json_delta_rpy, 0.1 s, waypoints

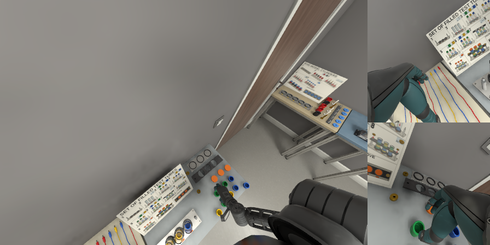R 123 -265 104, 0 0 -100, 93 -37 0, 49, tips 15 15 125, 24 79 126, 6 79 125, -10 40 66. L 82 368 243, 0 0 -100, -100 2 0, 96, tips 15 12 123, 21 -106 124, 4 -106 125, -13 -107 122. Base. Camera 217 -43 1058, 45 -34 -83, -60 -80 0

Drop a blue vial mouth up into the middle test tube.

{"right": {"position": {"x": 2.3, "y": -51.6, "z": -14.3}, "rotation": {"roll": -0.2, "pitch": -0.2, "yaw": -6.4}, "grip": 0.52, "thumb": {"thumb_x": 0.1, "thumb_y": 0.1, "thumb_z": 0.0}, "index": {"index_x": -0.1, "index_y": 0.3, "index_z": -0.3}, "middle": {"middle_x": 0.0, "middle_y": -0.2, "middle_z": 0.0}, "ring": {"ring_x": 0.0, "ring_y": -0.1, "ring_z": -0.2}}, "left": {"position": {"x": 0.2, "y": -0.2, "z": -0.3}, "rotation": {"roll": 0.1, "pitch": -0.5, "yaw": 0.0}, "middle": {"middle_x": 0.0, "middle_y": 0.1, "middle_z": 0.0}}, "base": {"forward": 0.1, "left": 0.4, "turn_left": 0.0}}
